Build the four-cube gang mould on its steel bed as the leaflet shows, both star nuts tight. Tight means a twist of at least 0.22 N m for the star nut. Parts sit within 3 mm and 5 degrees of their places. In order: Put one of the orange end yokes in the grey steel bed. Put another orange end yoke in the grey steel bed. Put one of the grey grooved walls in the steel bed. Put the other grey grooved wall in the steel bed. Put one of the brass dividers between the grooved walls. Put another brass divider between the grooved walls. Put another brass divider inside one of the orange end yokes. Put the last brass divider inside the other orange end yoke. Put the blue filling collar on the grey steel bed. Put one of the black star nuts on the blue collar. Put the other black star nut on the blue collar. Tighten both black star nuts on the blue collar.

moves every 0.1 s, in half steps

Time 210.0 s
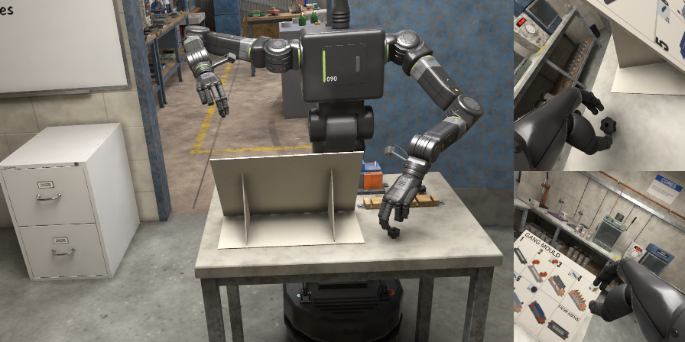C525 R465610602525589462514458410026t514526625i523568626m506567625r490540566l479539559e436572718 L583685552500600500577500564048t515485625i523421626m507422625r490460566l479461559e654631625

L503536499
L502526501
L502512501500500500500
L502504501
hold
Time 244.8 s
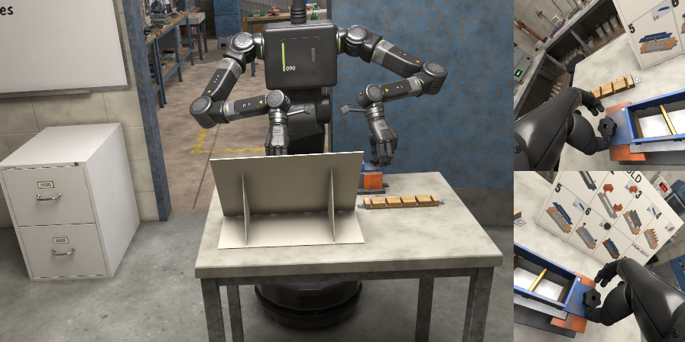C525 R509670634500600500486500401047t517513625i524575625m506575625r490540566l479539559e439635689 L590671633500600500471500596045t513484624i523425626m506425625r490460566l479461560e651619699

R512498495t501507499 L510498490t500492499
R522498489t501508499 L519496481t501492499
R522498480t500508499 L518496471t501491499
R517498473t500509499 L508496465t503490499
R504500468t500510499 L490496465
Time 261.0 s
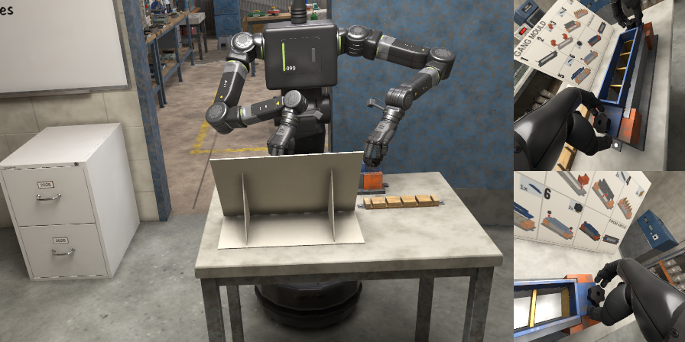C525 R510671637499600500441500419043t515517625i524576626m506575625r490540562l478540556e454641687 L587672636500600500574500567044t516484624i524425625m506425625r490459563l478460556e659607705

R496498503501440498500r500500502l500500502 Lt499498500r500500502l500500502
R496498503500410500500r500500502e409466516 Lr500500502
R498498504498398499500r500500502
R499498502499398497500m501501500r500500502l500500501 L498498504500484500500r500501501l500500501
R499496502501404498500l500500501 L499500502500454500500r500501501e500524513
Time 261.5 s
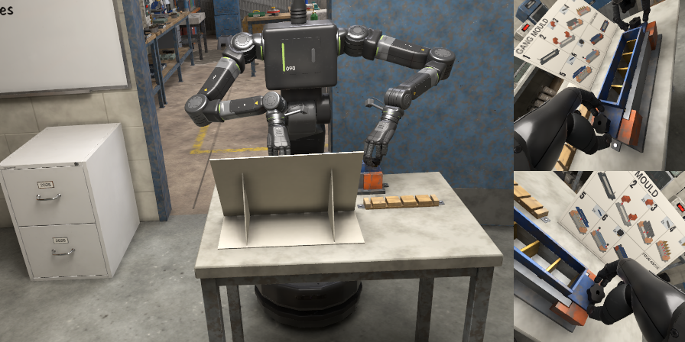C525 R510672637499600500516500401042t515518625i524575626m506575625r490540565l478540558e435633691 L587672636500600500569500573042t515482624i524425625m506425625r490460566l478460559e660607705

R501496503501410498500 L499500502500430500500e490552518
R501498503501408498500 L499498502500416500500l501501501
R499498502499410497500 L499496502498414499500
R498496499499436497500l501499501 L498496499498438499500
R498496499499464497500t500503500i500497500m500497500 L498498499498464499500t500498500i500502501m500503500
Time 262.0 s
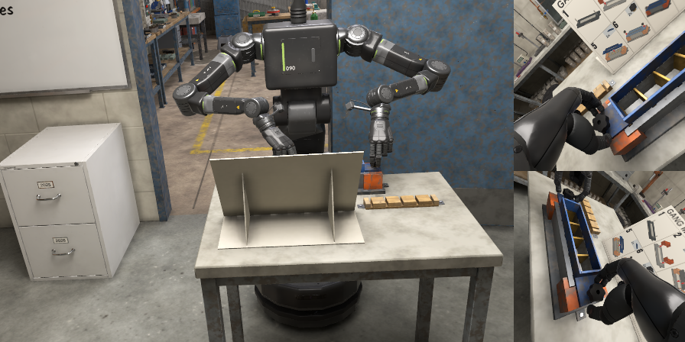C525 R510671637499600500574501433042t515518625i524575626m507576625r490540566l479539559e424623693 L587672636499600500513500599042t515482624i524425625m506425625r490460566l479461560e656618706

R499498502501480498500t500505499m500498499e494484494 L500500500499480497500t500496500i500501501m500502500
R499498502500486500500t501514497i500493498m499494498r500500498l500500498 L499498502499486497500t501485497i499506499m500507498r500499498l500500498
R499498502498492499500t500503500i500498500m500499500r499500500l500501500 L498498504500492500500t500498500i500502500m500501500r500499500l500501500
Rt500497501i500501500m500500501r500500501l500500501 Lt500503501l500500501
R501498503t500494501r500500501l500500501 Lt500505501r500500501l500500501
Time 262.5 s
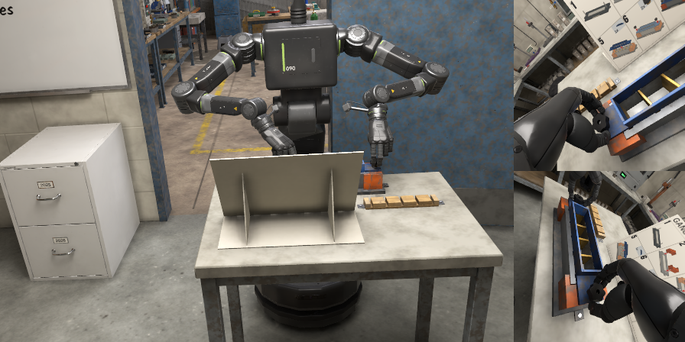C525 R510672637500600499580500440033t515523624i524571625m506572625r490540566l479539560e423620692 L587672636500600500505500600034t515478624i524428626m506429625r490459566l479461560e654621705

Rt500501500i500498500m500498500 Lt500500501i500503500m500502500
Rt500505500i500496500m500495500 Lt500495500i500506500m500505500
Ri500496500 Lt500494500i500506500
R499498502t500504500i500496500m500496500 Lt500494500i500506500m500505500
Rt500499500i500496500m500495500 Lt500499500i500502500m500501500
Ri500501500m500498500 Lt501487497i499507498m500506498r500500499l500500499
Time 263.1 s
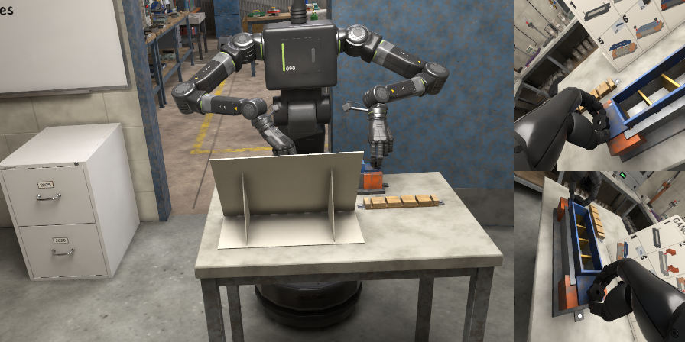C525 R510671637500600499580500440027t515525625i524567626m506566626r490540566l478539560e424620692 L587672636500600500505500600026t515474625i524434626m506433626r490459566l479461560e654621705

Rt501513497i499495499m500496498r500500499l500500499 L499498502t502474491i498512496m500511495r500500497l501500497
Rt502526492i498488497m499490496r500500497l501500497 Lt503466486i497517494m500516493
R498498504500506500500t502526491i498487496m499489495 L499496502500506500500r500500497l501499497
R501498503502540501500t502522493i499488496r500500497l501501497e511536513 L500496500500532500500i497517494m499517493r500500497
R499498502502576501500t503523493i499487496r500500497 L500496500500560500500r500500497l500500498
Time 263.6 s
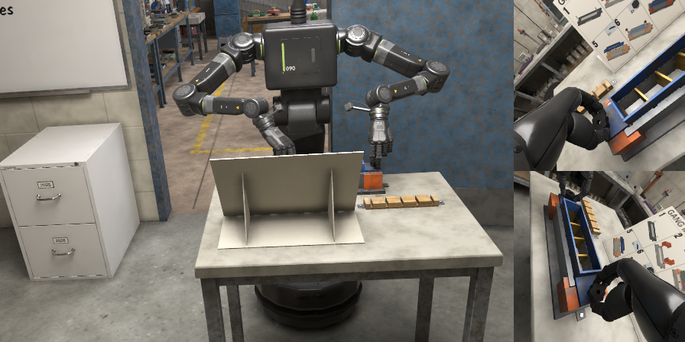C525 R510672637499600501568501427022t511529624i524566625m506565624r490540562l479540556e424623693 L587672636500600501519499598021t518471624i524436625m506435625r490459561l479460555e655619706

R499498502500598500500t505524492i498486496m500489496r500500497l500500498 L499496502500576500500r500500497l500500498
R498498499497598501500t510527490i497486496m500487495r500500497l500500498 L499496502500580500500
R496496498497566501500t515530489i496485495m500484494l500500498 L496496503499580502500t495469487m501514494r500499497l500499498
Rt520531488i496485495m499483493r500501497l500501498 L495496504499576502500t490469487i498518493l500499498
R493496501t523532488l500501498 L493496505499552502500t486470487i498519493m501511495
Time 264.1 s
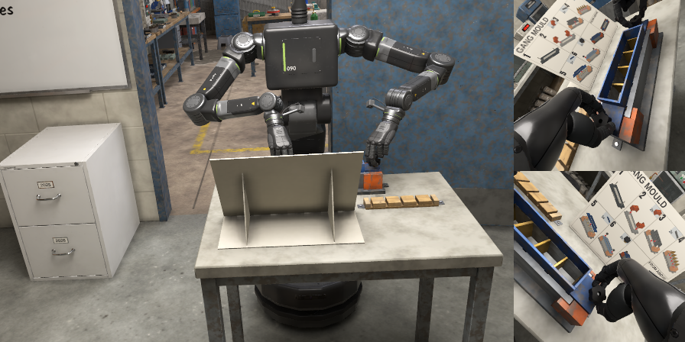C525 R511672637500600500521500402019t502530622i525563625m506565625r490541558l479541553e432633693 L588672635500600500575500566016t531468623i523434625m505440624r491459558l479459552e659612707

Rt524532487 Lt481471487r499499498l500499499
Rt525533487r500501499l500501499 L492494507
Rt526533486l500501499 Lt477471487i499520493l500499499
R493496501500504500500t527533486i495485494r499501499
Rt515517496i497492498m499491497 Lt490485495i499510497m501504498
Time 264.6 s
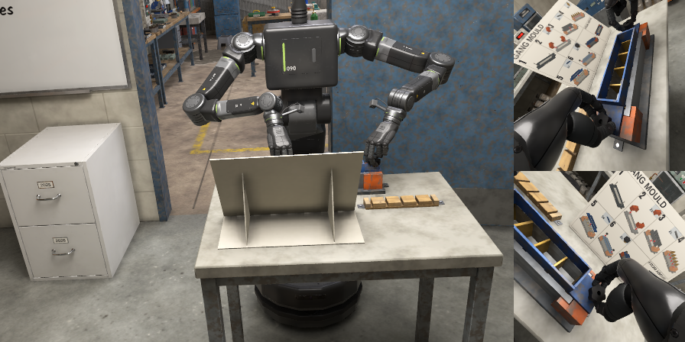C525 R510672637500600500522500402020t503530623i525564625m506566625r490542556l478542551e432633693 L588672635500600500577500564015t531468623i524435625m504440624r490458556l478458551e659611706

Rt499500500i500499500m500499500r500499500l500499501 Lt501500500i499500500m500501500l500500501
Rt499499500i500500499m500501500 Lt500501500i499499500m500499500
Rt500499500i500501500m500501500 Lt499501500i499498500m500498500
Rt500499500i499501500m500502500 Lt498501500i499498500m500498500
Rt500498500i499501500m500503500 Lt499502500i500497500m500498500
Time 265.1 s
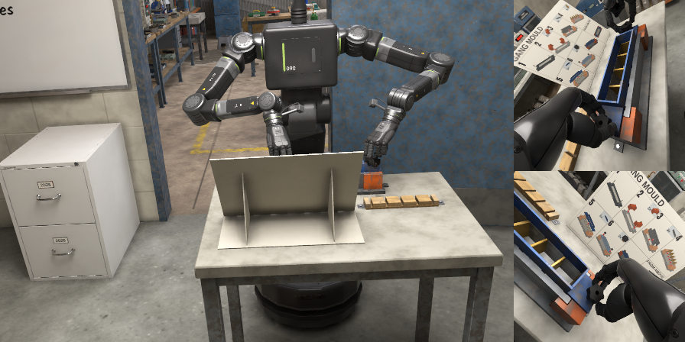C525 R510671637500600500520500402025t502528623i526568626m506568625r490541557l478541552e432633693 L587672635500600499578501562022t532471623i522432626m503436625r490458556l478458552e659611706

Rt505491501i499507500m500508500r500500502l501499502 Lt493510501i500492500m501490500r500500503l500500501
Rt509490501i499509499m500508500r500501505l501498503 Lt487512501i501493500m501487500r500501504l501503503
Rt509493501i498508500m500504500r500500505l501499505 Lt487509501i501496500m502489500r501503505l501501503
Rt507497501i498502500 Lt491503501m502496501r500501505l501503504
Rr500500502l500500503 Lt495500500i501499500m501501501r500500504l501502503
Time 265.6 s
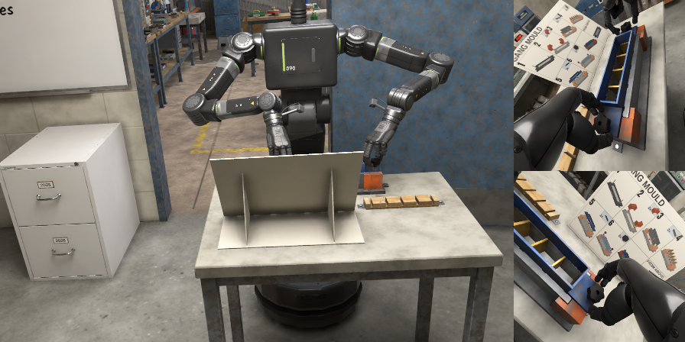C525 R510671637500600500520500402043t513518624i524577625m506576625r490541562l479539557e432633693 L587672636500600500578500562043t517482625i523425626m506423625r490460563l479461556e659611706

Rt503500500i500498500r500500502 Lr500499503l501501503
R499498502500484500500r500500502l500500502 L498500504501482498500m500501500r500500502e500514509
R499498502500458500500r500500502 L498500504501452498500r500500502e496538520
R497498501500436500500 L498498504500426500500l500500501e489560528
R496498503500424500500r500499501 L499496502498408499500
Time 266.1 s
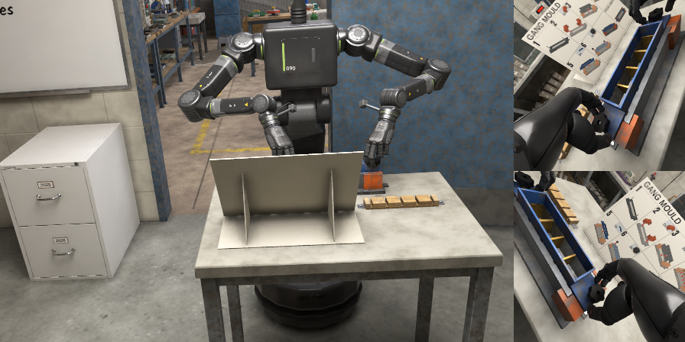C525 R510672637499600500550500413042t515518624i524575625m506575625r490541565l478539559e428629694 L587672636500600501551500586042t516481624i524425625m506425626r490460566l479462559e658618709

R497498501500422500500 L497496501498404499500
R498496499499442497500 L496496498498430499500l500499501
R498496499499466497500t500502500i500498500m500498500 L498498499498462499500t499498500i500503500m500503500
R499498502501480498500t500504500 L500498500500480500500t500494499m500503499l500499500
R499498502500486500500t501514498i499493499m500493498r500501498l501500498 L501496503500486500500t500499500i500502500m500502500
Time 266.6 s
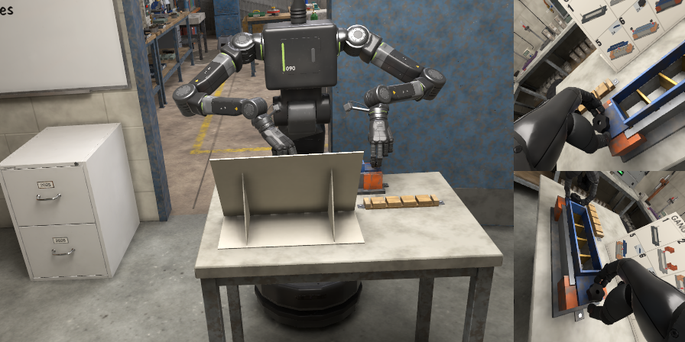C525 R510671637500600500579500439037t515521624i524573625m506573625r490540566l478539559e424623693 L587672636499600500507500600036t515478624i524427625m506427625r490460566l478461560e653627709

R499498502500492500500t500502500i500499500m500499500r500500501l501500500 L499496502500490500500t500494499i499504499m500504499
Rr500500501l500500501 Lt499501501i500501500m501500500
Rt500494501m500502501 Lm500499500
Rt500500501i500498500m500498500 Lt500500501i500501500m500501500
Rt500505500i500495500m500495500 Lt500495500i500505500m500504500
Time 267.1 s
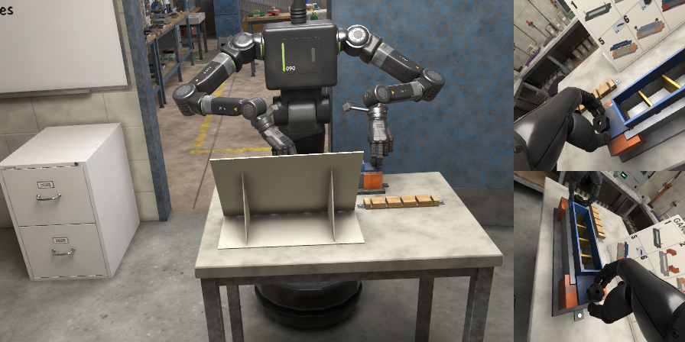C525 R510671637500600500580500440033t515522625i524571625m506571625r490540566l478539560e424623693 L587672636500600500504500600033t515477625i524429625m506429625r490460566l478460559e652628708

Rt500506500m500495500 Lt500494499
Rt500506500i500496500m500495500 Lt500494499i500504500m500504500
Rt500505500i499500500m500495500 Lt500499500i500505500m500504500
Rt500501500i500499500m500499500 Li500501500m500501500
Rt501512497i499494499m500495498r500500499l500500499 Lt501488497i499505498m500504498r500500499
Rt502524492i499487497m500490496r500500497l501500497 Lt502475492i498510497m499509496r500500497l500500498
R501500503500504500500t502524491m500489495 L501498503501504498500t504466486i498515495m499514494l501500497
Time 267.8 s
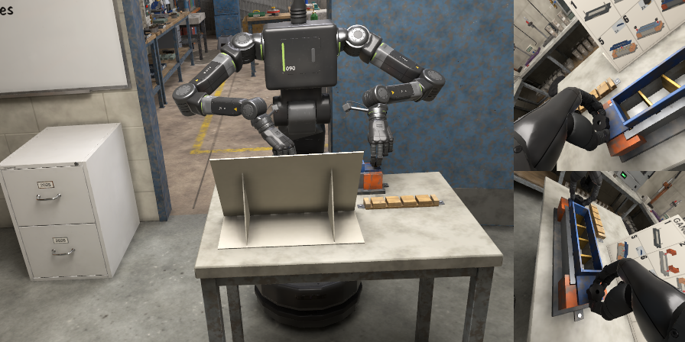C525 R510671637500600500580500440023t515529625i524567625m506565625r490540565l479539558e424623693 L587672636500600500504500600024t515473624i524435625m506434625r490460565l478460559e652628708

R501500503500536500500t503525491i498486496m500488495r500500497l501501497e510534515 L499498502501528498500r500500497
R501500503500572500500t503527490i498485495r500500497 L500498500500554500500i498515495m500516494r500500497l501499498
R501498503500598500500t505530489i497484495m499487495r500500497l500500498 L502498501499572502500r500500497l500500498
R500498500500606500500t509532487i497483495m499484494r500500497l500500498 L500498500499578502500t499469487r500500497l500500498
R498498499498576499500t514532487m499483493r500500497l500500498 L497498501500580500500t495470488m500513495r500500497l500500498
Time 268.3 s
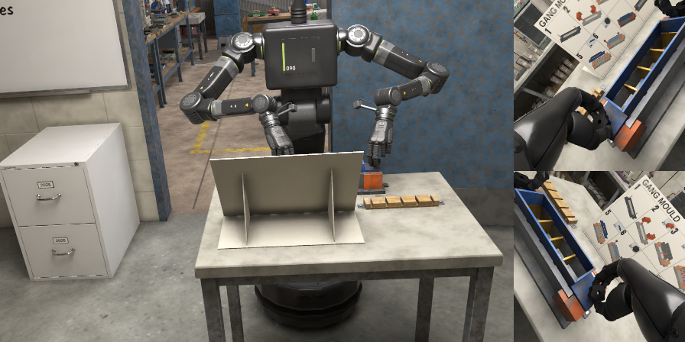C525 R510672637500600501533500406019t503531623i525564625m506566625r491540560l479540555e431633695 L588672636500600500547500588019t524470623i524436625m505436624r490460560l479460555e657621710

R494496499497538501500t520532487l500501498 L496496503500580500500
Rt523533486i496488495r499501498l500501498 L494496503499556502500t488471488i498516494m501511495r500499498l500499498
Rt525533486i496487495m498482492l500501498 L494496503499526502500t484472488i498518494l500499498
Lt481472488r500499498l500499498
Rt526533486i495486495r500501499l500501499
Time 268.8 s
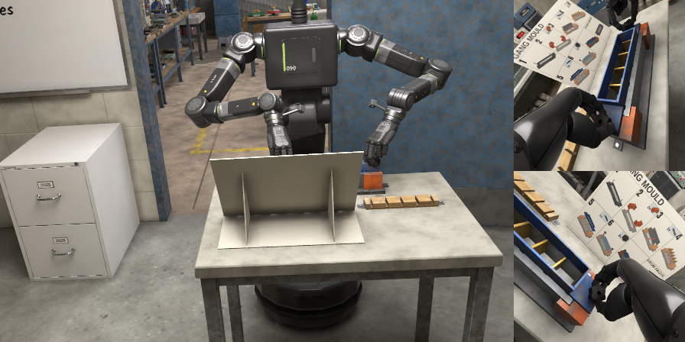C525 R510672637500600499518499402017t503532622i526563625m505565625r490541557l478541552e434636695 L588672635500600500576500564017t529468623i524435625m504439624r490459557l478459552e657617708

Lt479471487i497517494r499499499
Rt516521494i497491497m500489496 Lt489482494i498510497m501506498r500499500
Rt502504499i500498499m500498499r500500501l500499500 Lt498497500i500502500m500501500r500500501
Rt499500500i501500500m500501500r500499501 Lt500501500i501499500m500499500
Rt500499500i500501500m500502500 Lt500501500i501499500m500499500
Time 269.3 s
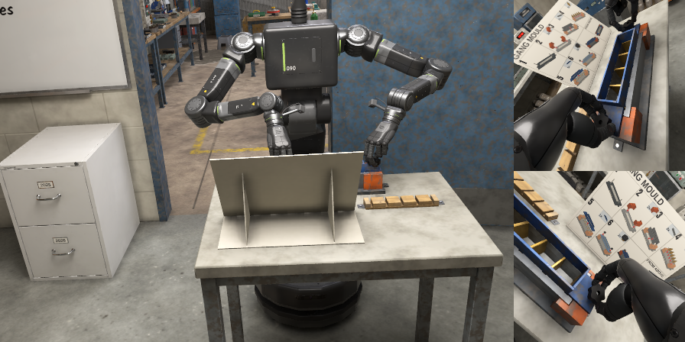C525 R510672637500600500518499402020t503530623i527565625m505566625r490541557l478541551e434636695 L588672635500600500577500564020t530470624i524434625m504437624r490458557l478459551e657617708

Rt500499500i499501500m500502500 Lt499501500i500498500m500498500
Rt500498500i499502500m500503500 Lt499502500i500497500m500498500
R499498502t504491500i499506499m500507500r500500502l501500501 Lt495508500i500493500m501492500r500500502l500501502
Rt508489501i499511500m501509500l501499503 Lt489511501i500492500m501488500r500500504l500501503
Rt509492501i497510500m501506500r500501505 Lt489508501i499495500m502490500r500501503l501503504
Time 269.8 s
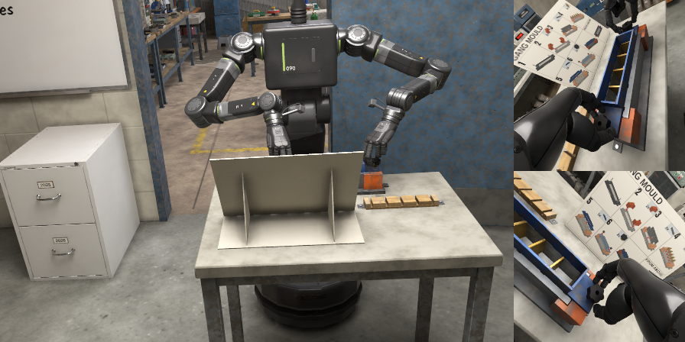C525 R510671637500600499517499401036t507522623i526573625m505574625r490540559l478541553e434636694 L587672636500600500577500563035t525478624i524428625m504428625r490459559l478459553e657617708

Rt507496501i498503500m501501500r500500504l500499505 Lt492504500i499497500m502496500r500503504l501501505
Rt504499501i499498500m500499500l500499504 Lt496501500i500498500m501500501r500502503
Rt503500500r500500502l500499504 Lt497500500i500498500r500500502l500500503
R499498502500488500500r500500502l500500502 L499498502500488500500i500498500r500500502e499510506
R499498502500456500500t501500500r500500502l501500502 L499498502501454498500r500500502e496526516
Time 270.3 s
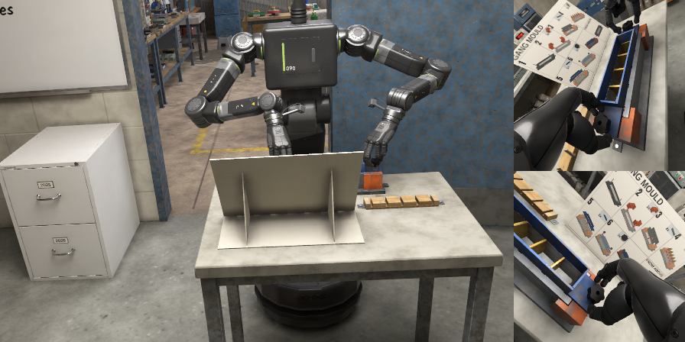C525 R510671637500600500520500402041t515518624i524575625m506575625r490541564l478539559e434636694 L587672636500600500576500565043t515482624i524424625m506424626r491461564l479461559e657618709

R497498501500428500500r500500502 L498498504501424498500l500500501
R495498502500416500500 L496496503498410499500i500501500r500499501
R495498502501424498500 L496496500497418501500
R497498501501450498500 L498496499497446501500
R500498500501472498500 L500498500500472500500t500497500i500503500m500503500
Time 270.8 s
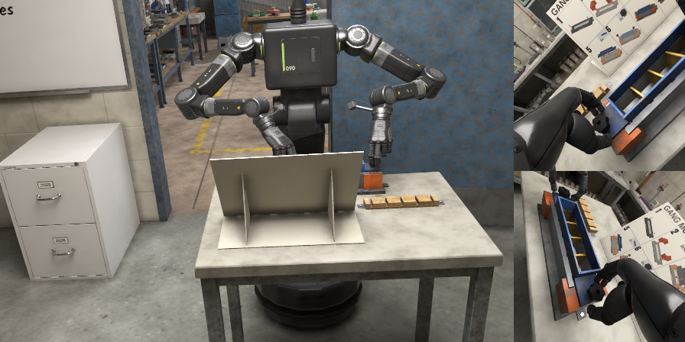C525 R509671637499600500571500430042t515518624i524575625m506575625r490541566l479539560e425627695 L587672636500600500522500597042t515482624i524425625m506424626r491460566l478461560e654627711

R501498503500484500500t501508499i499497500m500497499r500500499l500500499 L500498500501484498500t500493499m500504499
R499498502500488500500t500501500i500499500m500499500r500499500l500500499 L499498502501488498500t500499500i500501500m500501500
Rt500505500i499497500m500497500 Lt500494499i500503499m500503499
Rt501515497i499492499m500492498r500500498l500500498 Lt500501500i500501500m501500500
Rt500501500i500499500m500499500r500501500l500500501
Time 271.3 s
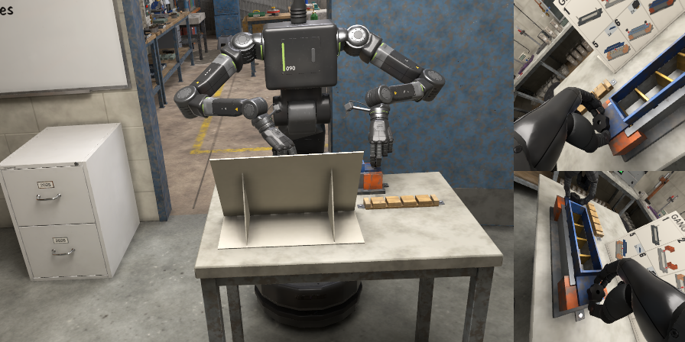C525 R510672637500600500577500437029t515526624i523570625m506570624r490540565l479539559e425626694 L587672636500600500513500599032t515476624i524429625m506428625r491460566l478461560e652628710

Rt500506499i500497500m500497500r500501499l500500499 Lt500499501i500502501m500503501
Rt501517495i499492498m500493498r500501498l500501498 Lt500497500i500504500m500504500
Rt503530489i499484496m500485495r500500497l501500497 Lt500496500i500505500m500505500
Rr500500497l501501498 Lt500496500i500505500m500505500
Rt503529488i498484495m500487495r500500497l501501498 Li500505500m500505500
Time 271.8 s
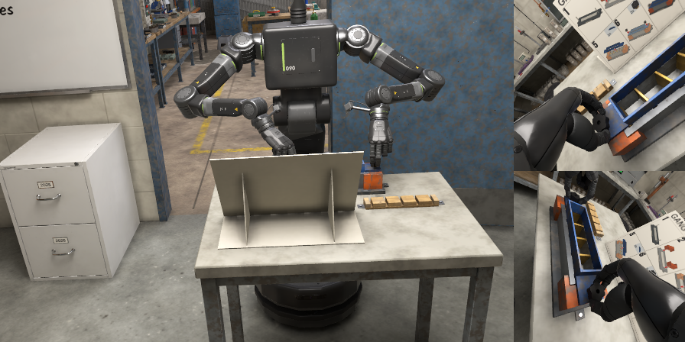C525 R509672637500600500577500437022t515530623i524568625m506566624r490541562l479540556e425626694 L587672636500600500514500599027t515475624i524433626m507433626r491460566l478461560e652628710

Rm499488496l500500498 Lt500501500i500503500m499500500
Rt503529488i498484495r500500497l500500498 Lt501490498i499504499m499505498l500500499
Rl500500498 L501498503t502477492i498510496m499511495r500500498l501500497
Ri498483495r499501497l500501498 Lt502472490i498512495m500513494r500500497
Lt502478493i499510497m500512496l501499497
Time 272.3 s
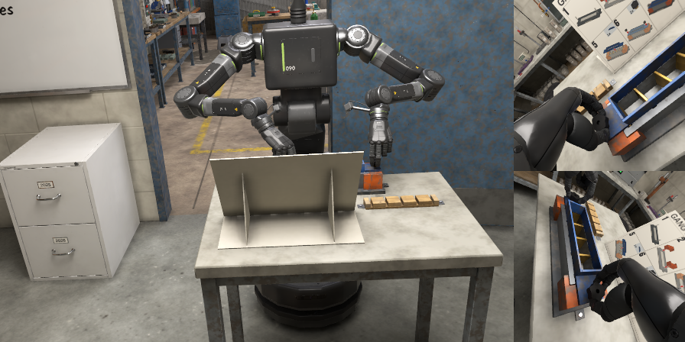C525 R509672637500600500577500436021t515530623i524568625m505564624r490541557l479541552e425626694 L587672636500600500514500599022t515472624i523436625m506434625r491460563l479461557e652628710

R502498501500510500500 L502496501500510500500t502475491i499512496m500514494r500500497
R501498503500538500500t503529488r500501499l500501499 L502496501500540500500t502474491l500500498
R501498503500566500500 L502498501500566500500i498512496m499515494r499500497l500500498
R502498501498580499500 L500498500499578502500t500472489i497512496r499500497l500500498
R500498500498582499500t509529488r500501499 L499498502499580502500t497469487i497514495m500515493l500499498
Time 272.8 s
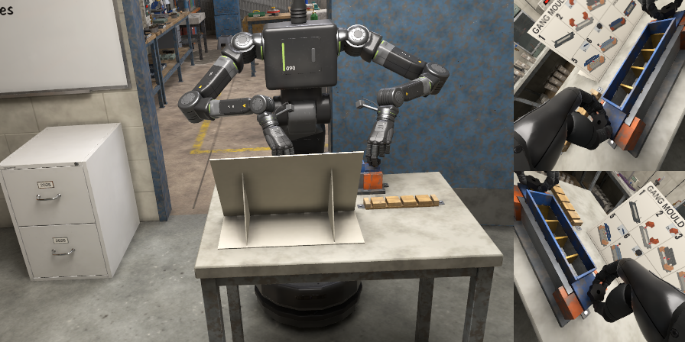C525 R510672637500600500542500409019t507531622i525565625m505565624r490542556l478542551e428631695 L587672636500600500556499583019t523470624i523436625m504436624r490460559l479460553e656622711

R498498499500580500500 L499496502499582502500t494470488i498515495m501514494r500499498l500499498
R496496498499570502500t516529489m500488495 L496496503499570502500t490471488i498517495r500499498
R496496498499542502500t519529489 L494496503499542502500t485473488i498518494l500499499
R496496500499518502500t523529489m500487495 Lt481473488r500499499l500499499
Rt525530488 Lt479473488
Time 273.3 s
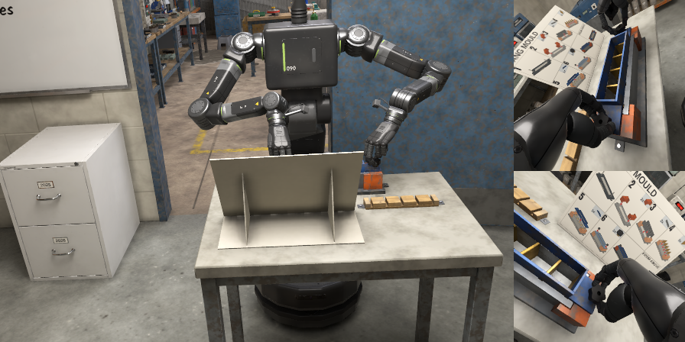C525 R510672637500600500506500400017t501532621i526563624m506565624r490543556l478542551e437638694 L588672635500600499582501557016t531468623i523435625m504439624r490459557l478458551e657619708

Rt526530488 L494496506t478473488r500498499
Rt522526490i496489496m499489495 Lt486475490i499515495m501509496r500499499
Rt511511498i498495499m499495498 Lt492490497i500507498m501504498
Rt499500500i500501500m500501500 Lt500501500i500499500m500499500r500501501
Rt500499500
Rt500499500i500501500m500502500 Lt499502500i499498500m500498500
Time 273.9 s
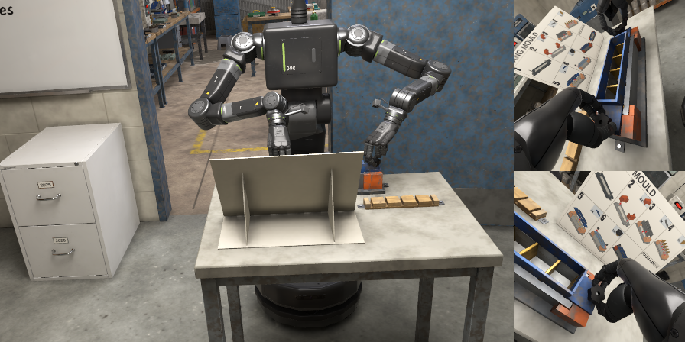C525 R510672637500600500505500400021t500530622i527566625m506567624r490543556l478542551e437638694 L588672635499600499583501556019t532470623i523434625m504438624r490459557l478458551e656619708

Rt501498500i500501500m500502500 Lt499502500i500498500m500498500
Rt501495500i500503500m500505500r500500501 Lt498505500i500496500m500496500l500500501
Rt507488502i500510500m500509501r500499502l500500503 Lt491511501i500491500m501489500r500500503l500501501
Rt510490502i497510500m500507501r500498506l501498505 Lt488509501i501494500m501488500r500501504l501502505
Rt510494502i497505501m500503501r500499504l500499503 Lt489506501m502492500l500501503
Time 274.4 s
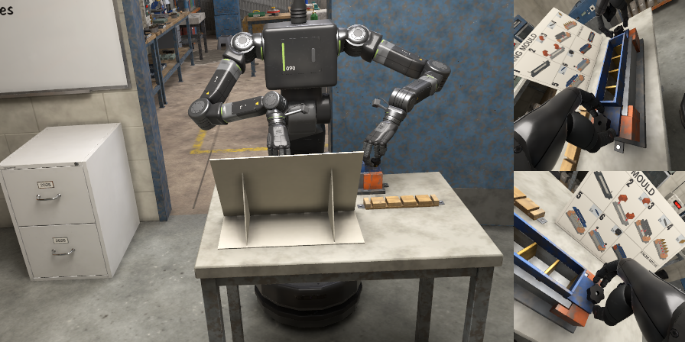C525 R510671637500600500504500400040t507520623i526575625m506575625r490542559l478541554e437638694 L587672636499600500583501555038t524480624i523427625m505426625r490459560l478460553e656619708

R499498502500498500500t507498501i498500500r500497504l500498504 L499498502501498498500t493502500i501498500m502498500r500501505l501502504
R499498502500470500500r500498503l501498503 L496498503501470498500t496501500l501502503e497522514
R496500503500434500500t502500500r500499503l501499503 L496500503501432498500t497500500i500498500r500499503l501501503e485558533
R496498503500410500500 L498500504500408500500r500500502e476572535
R496496503501404498500r500501502l500500501 L499496502498398499500
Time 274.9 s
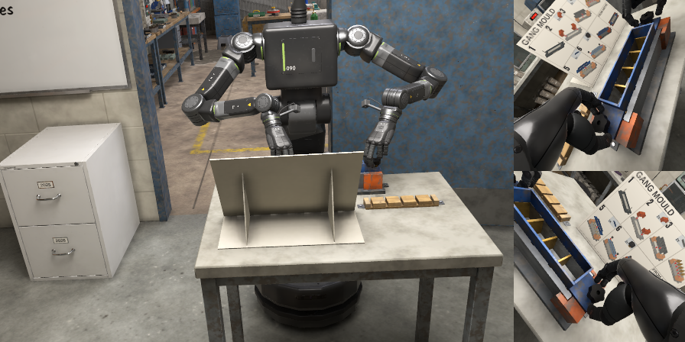C525 R510672637499600500541500409042t514518624i524575625m506575626r490539564l479539559e430632695 L587672636500600501557499582042t516481624i524424625m507424625r490460565l479462558e654628713

R497496501501424498500l500500501 L500496500498418499500l500499501
R498496499499456497500t501501500m500498499e481470497 L499496497498452499500i500501500
R500498500499478497500t501502500 L500498500498476499500t500499500
R500498500500486500500t501511499i499495500m500494499r500500499l500500499 L499498502498484499500t500490499i500505500m500504500r500499499l500500499
R499498502500490500500t500502500i500498500m500498500r500500501l501500500 L499498502500490500500t500498500i500503500m500502500r500499500l500500501
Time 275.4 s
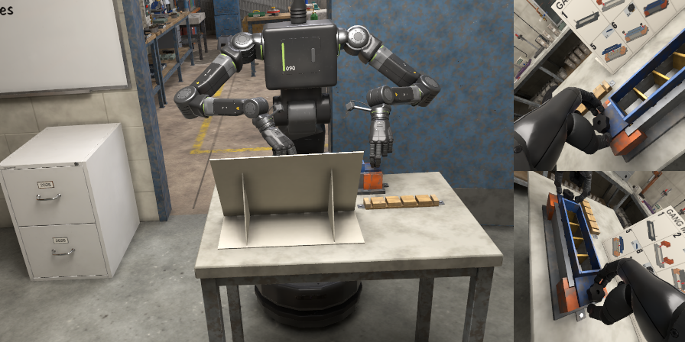C525 R510672637500600500573500432036t515522624i524574625m506572625r490540565l479539559e425626694 L587672636500600500516500599038t515479624i524426625m507425625r490460565l479461559e649635713

Rt500508499i499496500m500496500r500500499l500500499 Lt500493499i500504499m500503499l500501500
Rt500497501i500500501m500502501r500500501l500500501 Lt500503501i500499500m500501501l500500501
Rt500498500m500500501 Lt500502501i500500501m500500501
Rt500503500i500495500m500496500 Li500503501m500504501
Ri500493500 Lt500501500i500505500m500505500
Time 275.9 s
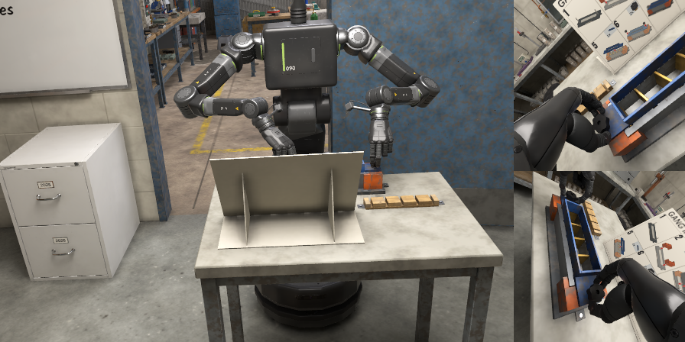C525 R510671637500600500575500434028t515526624i523569626m506569625r490540566l478539560e425625694 L587672636500600500515500599033t515478625i524430626m507429625r490459566l479461560e649635713

Ri500493500m500494500 Li500507500m500505500
Rt500501500i500498499m500499500 Li500506500m500505500
Rt501514496i499492497m500494497r500500498l500500498 Li500501500m500505500
Rt502526491i498486495m499489494r500500497l501500497 Lm500506500
Rt503532487i498483494m499486493r500500497 Lt500494499i499505499m500503499l500500499
Rm500487495r500500497l501501497 L500498504t501482496i499511497m499507496r500500498l500500497
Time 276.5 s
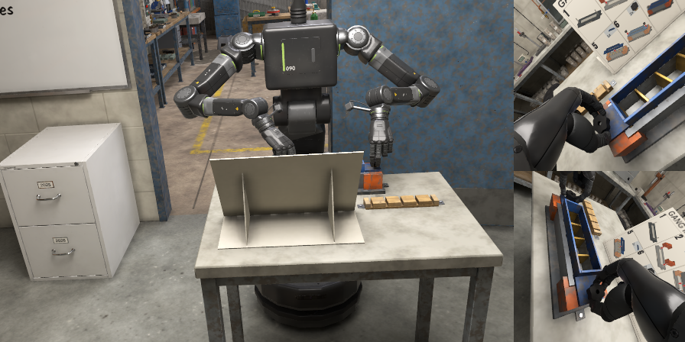C525 R510672637500600500575500434021t515529623i524567625m505564623r490540563l479539557e425626694 L587672635500600500515500599027t515477624i524435626m507435626r490459566l478461560e649635713

Ri498482494r500500497 Lt502472492i498516495m499513494r500500497l501500497
Rr500500497l500500498 Lt503470489i498517494m499515493
R501498503500522500500r500500497l500500498 L501498503500522500500t502479493i498512496m500512495r500500497l501499497
R503498504500552500500 L501498503501552498500t502480494i498511496
R503498504500572500500i496482494r500501497l500501498 L501498503500574500500r499500497l500500498
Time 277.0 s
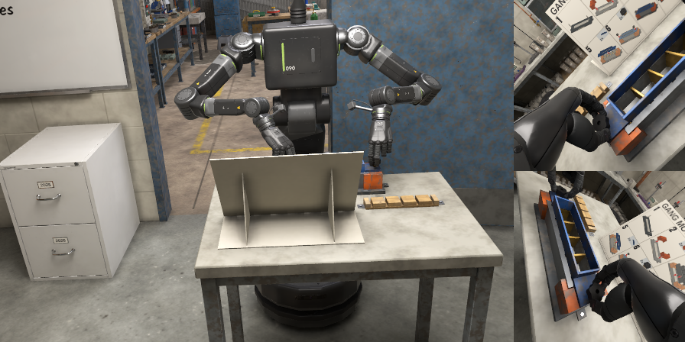C525 R510672637500600500563500422021t513529623i525566625m507564624r490540559l479540554e426628695 L587672636501600500531499595021t518473624i525438625m506435625r491459561l479460555e651632713

R501498503500578500500 L501498503500582500500t499476492i497513495m500513494r499500497l500500498
R500498500500582500500t511530488m499487495l500501498 L501498503499582502500t497474490i497515495m500514494l500500498
R498498499499582502500t515530488r499501499 L498498504499580502500t493473489i497517494m500514494r500499497l500499498
R496496500499560502500t519530489m499486495l500501499 L497498505499560502500t488474489i497518493l500499498
Rt523530488m499486494r500501499 Lt484475490i497519493m500511495
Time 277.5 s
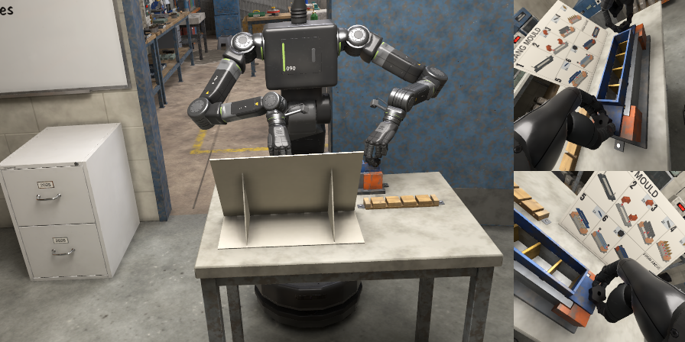C525 R511672637501600500504500400017t501531621i525563624m507565624r490541557l478541551e437638694 L588672635500600499582500558017t531470622i524436625m506440624r490459557l478459552e654625710

Rt526530488m498485494r500502499 L495496509502510501500t481475490r500499499l500499499
Lt479475490
Rt528531487 Lt478475490r500499499
Rt517521494i497490497m500490497 Lt488482494i499513496m501506497
Rt504505499i499498499m501498499 Lt496496499i500503499m500502499
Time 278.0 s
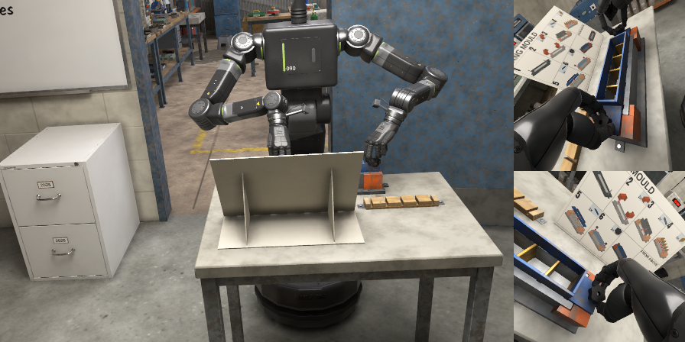C525 R510672637500600500502500400018t502531622i526563625m506565625r490543556l478542551e438638694 L588672635500600500583500556017t530470622i524436626m505439624r490458556l478458551e654625710

Rt499500500i500501500m501501500r500499500 Lt500501500i500499500m500499500r500501501
Rt500499500m500501500 Lt500502500i499499500m500499500
Rt500498500i499501500m500502500 Lt499502500i499499500m501498500
Rt500498500i499501500m500503500 Lt499503500i500499500m500498500
Rt504492501i499506500m500507500r500499502l500499501 Lt495508501i500494499m501493500r500500502l500501502
